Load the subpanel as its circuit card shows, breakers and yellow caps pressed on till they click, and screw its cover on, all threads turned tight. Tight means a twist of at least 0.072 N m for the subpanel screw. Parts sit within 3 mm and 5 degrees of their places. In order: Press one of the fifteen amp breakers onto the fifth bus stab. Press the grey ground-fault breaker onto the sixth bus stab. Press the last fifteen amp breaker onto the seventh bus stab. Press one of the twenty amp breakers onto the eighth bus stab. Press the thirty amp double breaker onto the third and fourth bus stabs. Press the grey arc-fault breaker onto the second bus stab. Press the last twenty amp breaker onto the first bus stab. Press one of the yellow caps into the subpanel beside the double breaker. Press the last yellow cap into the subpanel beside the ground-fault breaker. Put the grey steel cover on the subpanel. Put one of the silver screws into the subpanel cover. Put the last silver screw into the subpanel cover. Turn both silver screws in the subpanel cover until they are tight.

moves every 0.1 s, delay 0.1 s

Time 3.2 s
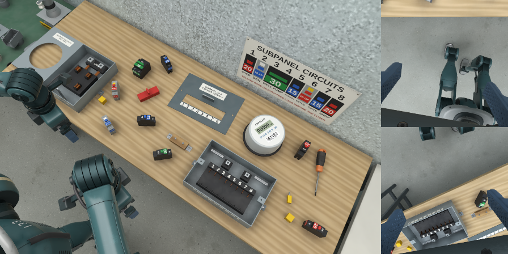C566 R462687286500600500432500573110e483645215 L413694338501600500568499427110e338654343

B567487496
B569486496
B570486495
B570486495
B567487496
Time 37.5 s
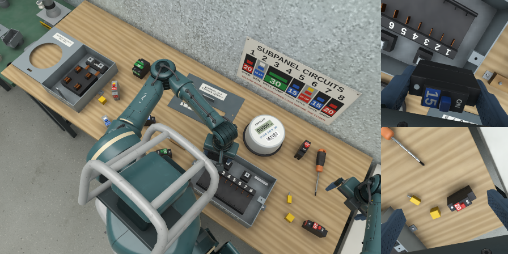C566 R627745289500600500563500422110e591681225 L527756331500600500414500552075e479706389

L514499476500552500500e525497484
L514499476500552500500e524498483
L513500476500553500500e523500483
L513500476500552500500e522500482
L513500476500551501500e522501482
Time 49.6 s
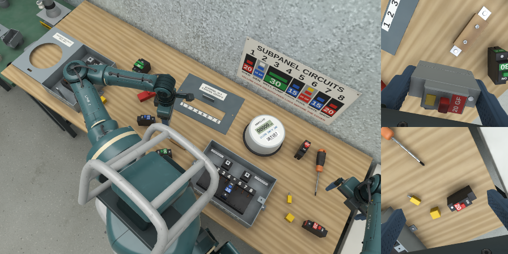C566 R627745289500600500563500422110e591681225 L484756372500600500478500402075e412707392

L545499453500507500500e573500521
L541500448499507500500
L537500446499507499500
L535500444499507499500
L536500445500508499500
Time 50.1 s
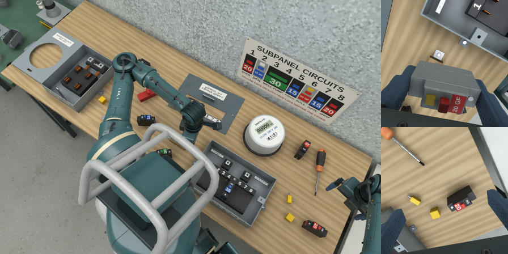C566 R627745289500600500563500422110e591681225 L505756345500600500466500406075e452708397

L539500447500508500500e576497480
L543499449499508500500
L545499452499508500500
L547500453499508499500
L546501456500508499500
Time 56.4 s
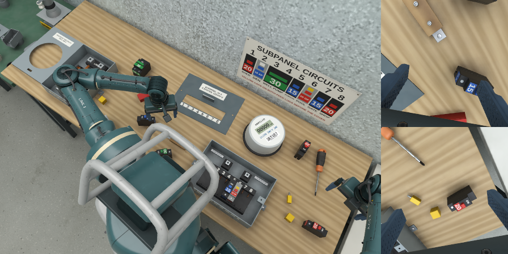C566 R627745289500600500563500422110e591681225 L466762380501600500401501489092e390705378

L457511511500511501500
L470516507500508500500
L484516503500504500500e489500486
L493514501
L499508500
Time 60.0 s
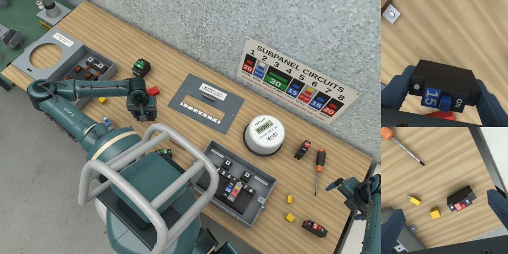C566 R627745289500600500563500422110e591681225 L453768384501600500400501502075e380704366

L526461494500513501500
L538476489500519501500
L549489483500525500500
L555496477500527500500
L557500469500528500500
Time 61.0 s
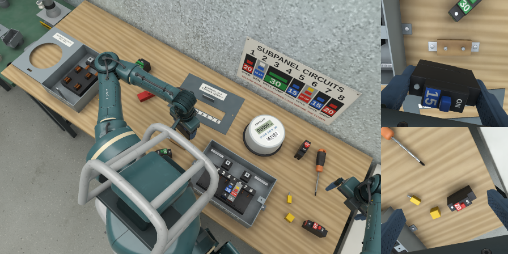C566 R627745289500600500563500422110e591681225 L499756355500600500437500578075e438706398

L533500446500531499500e575499495
L533500446499531499500e573498486
L537500448499532500500e572499480
L542500451499532500500e568500473
L545500455499532500500e562500467
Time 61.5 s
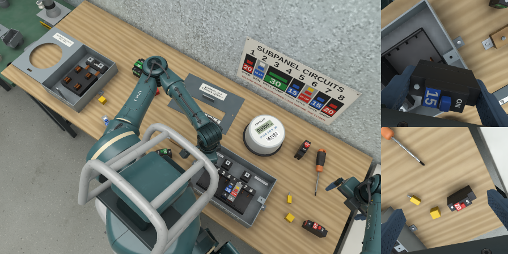C566 R627745289500600500563500422110e591681225 L519756328500600500490500600075e477706390

L547500457500531499500e556499463
L548500457500531499500e550499460
L547501458499530499500e544500459
L541504465499526500500
L533507472499521499500
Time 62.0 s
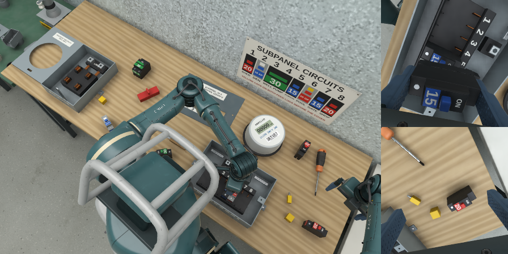C566 R627745289500600500563500422110e591681225 L543757306499600499543501590075e503706369

L521508483500513499500
L511508492500507499500
hold
L502502501
hold
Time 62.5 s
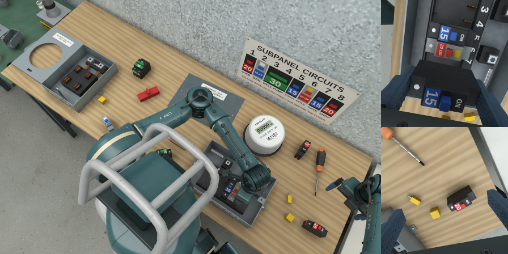C566 R627745289500600500563500422110e591681225 L549760301501600499555500584075e507707364

L500500500
hold
L500501500
L500504500500500501500
L500511500
L500519500
L500526501
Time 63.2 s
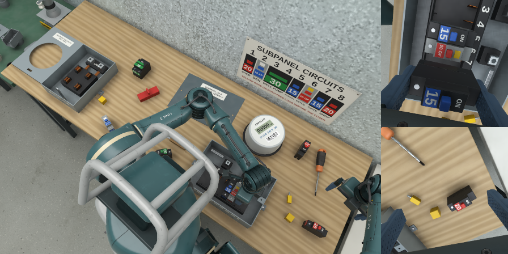C566 R627745289500600500563500422110e591681225 L549763301500600499555501584075e507710364

L500531501
L500529500
L499525500
L499521500
L500519500
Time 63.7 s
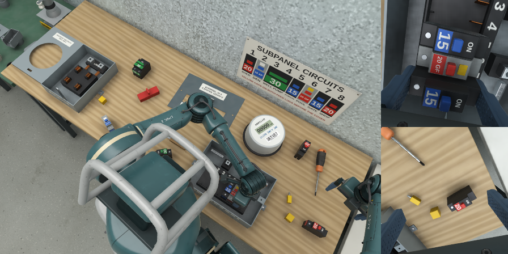C566 R627745289500600500563500422110e591681225 L549778302500600499555501584075e506718363

L500517500
L500513500
L500511500
L500506500
L500502500
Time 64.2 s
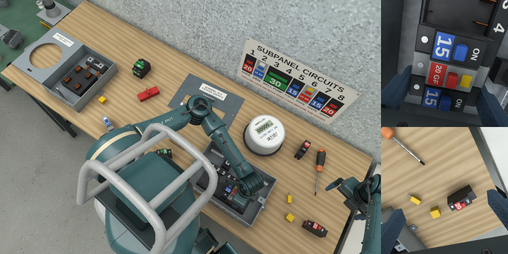C566 R627745289500600500563500422110e591681225 L549781302500600499555501584075e506719363

L500497500
hold
L500496500
hold
hold
L500497500500500500512
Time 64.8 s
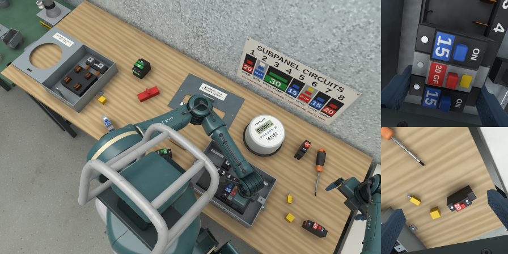C566 R627745289500600500563500422110e591681225 L549781302500600499555501584075e506719363

hold
hold
hold
hold
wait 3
R498504496500497500492 L500492500
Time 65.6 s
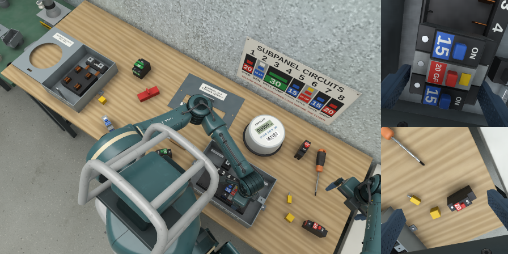C566 R627745289500600500563500422110e591681225 L549780302500600499555501584087e506718363

R495510491500494500484 L500483500e501488502
R491518483500490500500e500514479 L499471502500498500500e500482504
R488525478500486500493e500519473 L496465506500495500500e498481508
R486532474500483500500 L491466516500487500500e491482515
R486536474500483500500 L484473528500478501500
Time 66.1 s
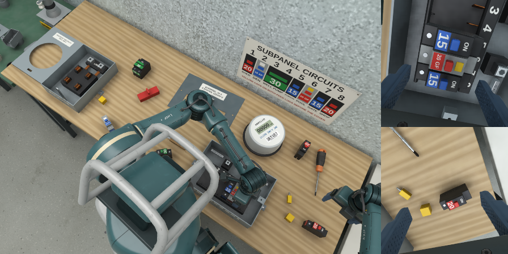C566 R623754282500600500576500434092e590688214 L548767303500600499550501586087e504710367

R489534480500487500500 L478484540500468501500
R492530487500491500500 L473493549501461500500
R496521494500495500500e500514494 L471498552501459500500
R499513498e501512498 L470499552500458500500
R500506500 L470499552500458500500
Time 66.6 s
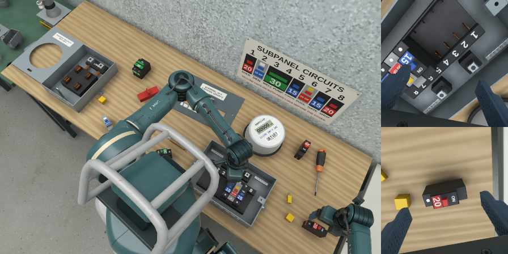C566 R618769274500600500586500449092e590695208 L534761326500600499489501599087e484709386

L470499552501458501500
L472500548501461501500e450497521
R500500500 L475500542501465501500e454496516
L482499531500475500500
L489499520500484500500
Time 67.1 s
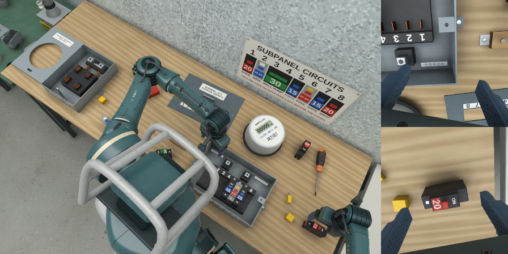C566 R619770274500600500586500449092e590696208 L519761351500600500427500568087e458708396

L496500509
L499500503501498501500
hold
L500500500500500500500
hold
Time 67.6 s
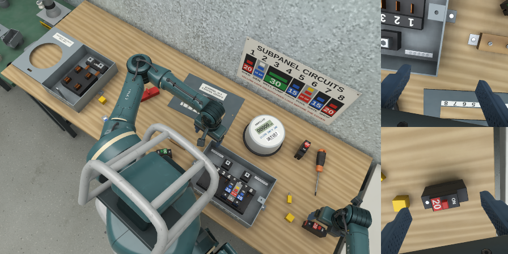C566 R619770274500600500586500449092e590696208 L517761355500600500421500561087e456708397

R500501500 L500500500
R500506499
R499513498
R497521496499501500500
R496528496
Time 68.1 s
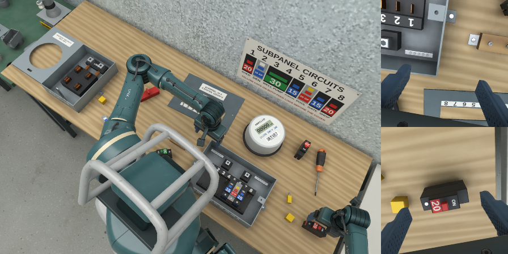C566 R618773274500600500586500449092e590697208 L517761355500600500421500561087e455708397

R498529497
R499526498
R500519499
R500512500
R500505500
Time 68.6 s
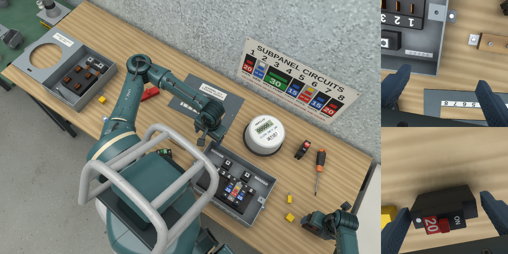C566 R617786272500600499586500448092e591701210 L517761355500600500421500561087e455708397

hold
hold
R500500500500500500460
R500500500500500500460
R500500500500500500460
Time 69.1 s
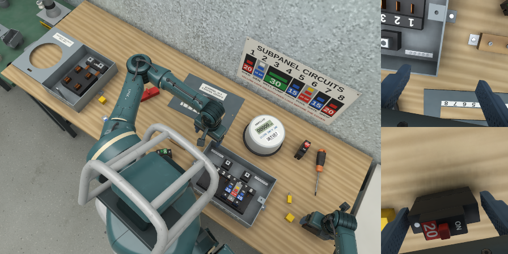C566 R617787272500600499586500448085e591701210 L517761355500600500421500561087e455708397

R500499500500500500460
R500499500500500500490
R500499500500500500490
R500500500500500500490
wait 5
R500491500
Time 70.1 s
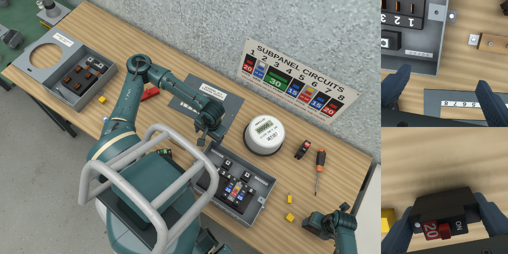C566 R617787272500600499586500448075e591701210 L517761355500600500421500561087e455708397

R500480500
R500463500e496487492
R499450501e495482492
R494444503500496501500
R486448506500491501500
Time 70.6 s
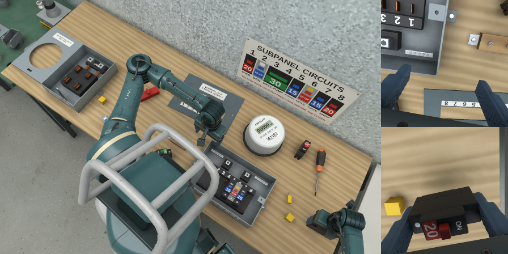C566 R617770273500600499586500449075e589695206 L517761355500600500421500561087e455708397

R472462512500481500500
R458478518500471500500
R447490523500462500500
R441497526500458501500e505491517
R437500526500456501500e506489524
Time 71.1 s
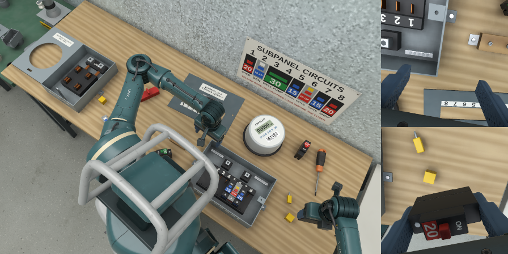C566 R597756281500600499600500495075e589690209 L517761355500600500421500561087e455708397

R436500527500456501500e507488532
R437501527501456501500e507490537
R439502526501457501500e506490543
R447504523501463501500
R457508519500471501500
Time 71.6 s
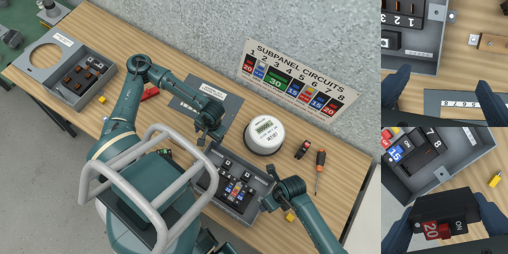C566 R565756294500600500573500568075e592685229 L517760355500600500421500561087e455708397

R472510512500481501500
R485509506501490500500
R495505502
R499502501500499500500
hold
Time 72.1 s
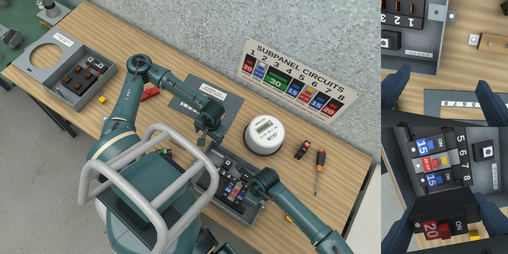C566 R554760298500600500554500584075e592686237 L517761355500600500421500561087e455708397

hold
R500501499
R500504499
R500508498500501499500
R500512498
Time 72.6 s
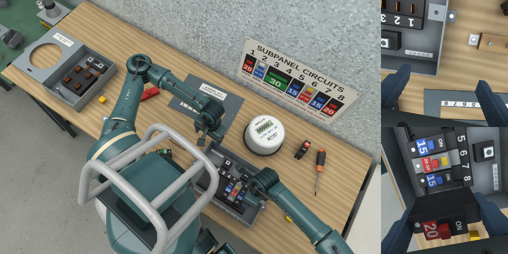C566 R554761298500600500554500584075e593686237 L517761355500600500421500561087e455708397

R500519499
R500525500
R500528500
R499527500e501511509
R499524500
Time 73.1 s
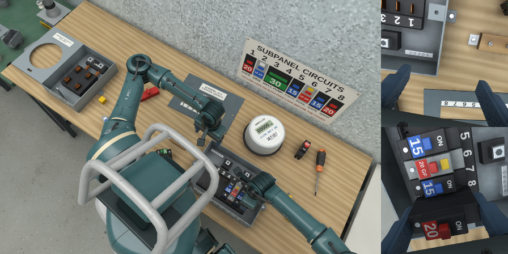C566 R554773297501600500555500584075e594693241 L517761355500600500421500561087e455708397

R500520501
R500518500
R500517500
R500514500
R501513500
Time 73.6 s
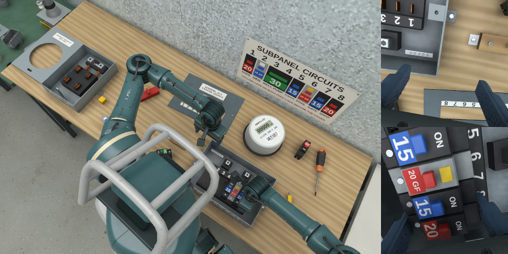C566 R554782297501600500555500584075e594697243 L517760355500600500421500561087e455708397

R501510500
R501505500
R501501500
R501497500
R501496501
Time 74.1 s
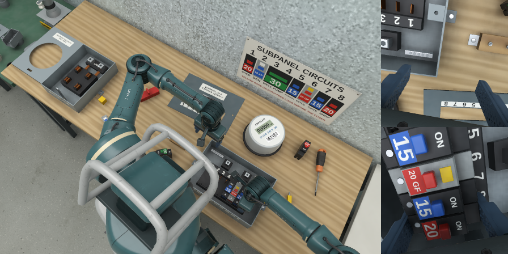C566 R554782297501600500555500584075e594697242 L517761355500600500421500561087e455708397

hold
hold
hold
R501496500500500500512
hold
hold
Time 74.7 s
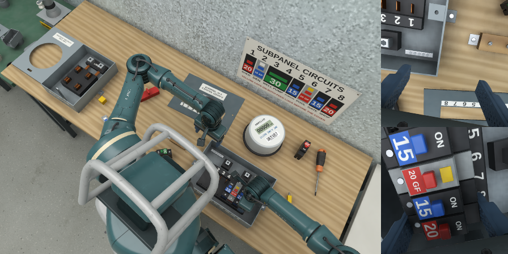C566 R554781298501600500555500584080e594696242 L517760355500600500421500561087e455708397

hold
hold
hold
R500493500 L496500506500497500500
R500484500 L490500514500493500504
R501472501500502500500 L480500525500488500500
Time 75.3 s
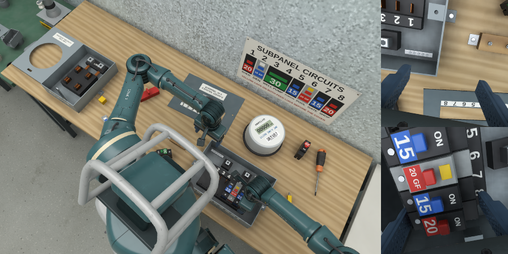C566 R554779297501600500555500584087e594695241 L516761356500600500419500558087e452708397

R503464500499506500500e497478491 L473500535500484500500
R510465500500515500500 L467501543500480500500
R517472500500525500500 L464501547500477500500
R526483500500536500500 L462501549501476500500
R532493500500545500500 L462501550501476501500
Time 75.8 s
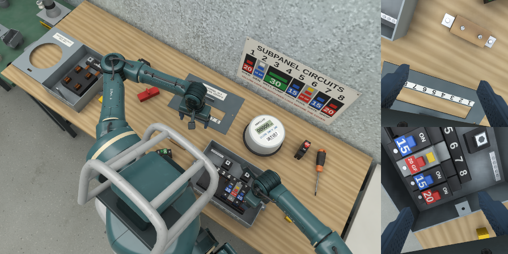C566 R559763298501600500576500565087e593687233 L500761377500600499404500527091e424708396

R535498500500550500500e499499485 L462501550500476501500
R536500500500551500500e499499487 L462500550500477500500
R536499500500551500500e499499490 L462500549501477500500
R537499500500552500500e499500492 L462501550501476501500
R536499500500552500500e499499495 L462501550500476501500
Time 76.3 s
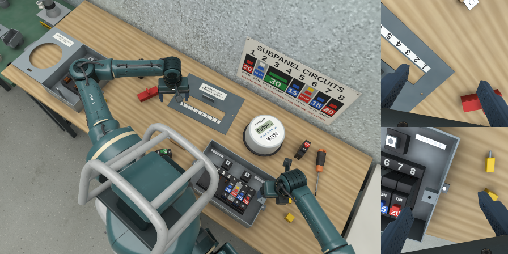C566 R580761298500600500595500470087e593687227 L477761406500600500402500480091e404707388

R535499500500551500500 L462501550500476500500
R533499500500547499500 L462501550501477500500
R529500500500542499500 L462501550501477500500
R521500501500530500500 L463500550501477500500
R513500500500520500500 L464501549501476501500
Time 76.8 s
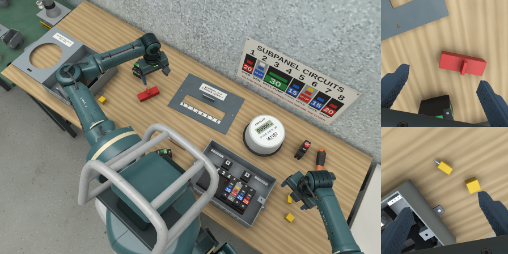C566 R595761298500600500549500413087e593688226 L458761430500600500417500444091e398706384

R506500500500510500500 L465503548500477501500
R502500500 L468506543500480500500
L476512533501485500500
L484516523501489501500
L493516512
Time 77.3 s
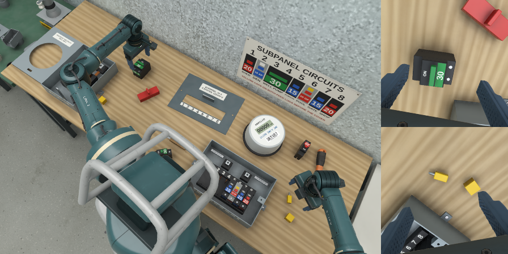C566 R597761298500600500538500407087e593688226 L441765451500600499442500418091e403708387

L498514504501498500500
L500508500
hold
L501500500
hold
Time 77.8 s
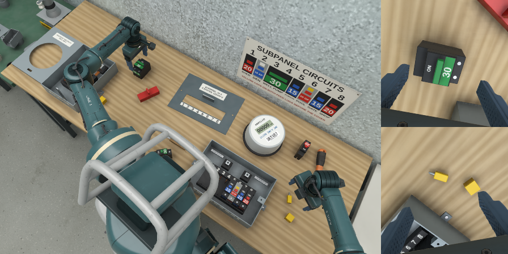C566 R597761298500600500538500408087e593688226 L440770453500600500445500416091e403708387

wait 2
L501505501
L502512502
L503521504500500499500e505501503
L502526504e508501505
L502527503
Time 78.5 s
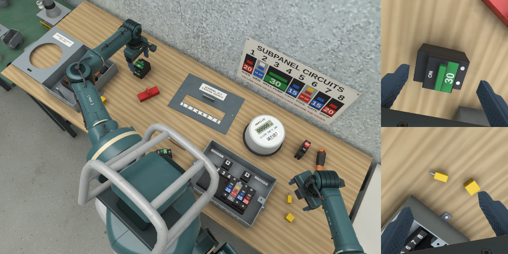C566 R597761298500600500538500408087e593688226 L441776454501600500445501416091e406709389

L501525502
L500518501
L500511500
hold
L500501500
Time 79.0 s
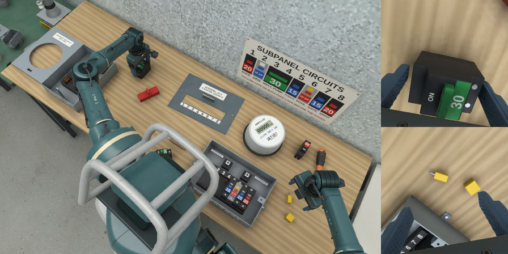C566 R597761298500600500538500408087e593688226 L441786455501600500445501416091e408711390

L500500500500500500460
L500500500500500500460
L500500500500500500460
L500500500500500500460
L500500500500500500490
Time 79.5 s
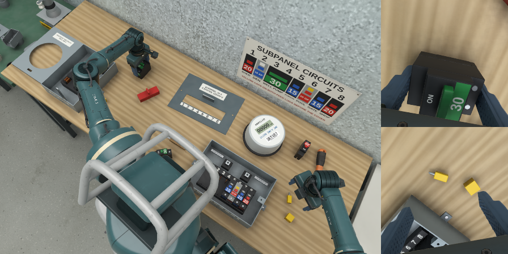C566 R597761298500600500538500408087e593688226 L441786455501600500445501416075e408711390

L500500500500500500490
L500500500500500500490
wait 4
L500491500
L500481500
L500464500
L501450500
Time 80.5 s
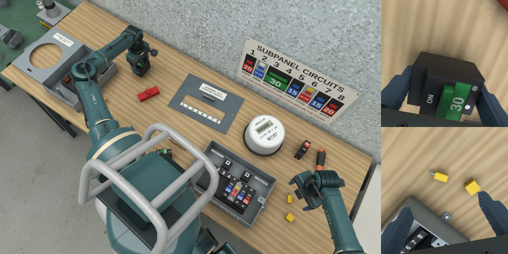C566 R597761298500600500538500408087e593688226 L441778455501600500445501416075e407709389

L504445495
L508449487
L516464474
L523478461
L530490451
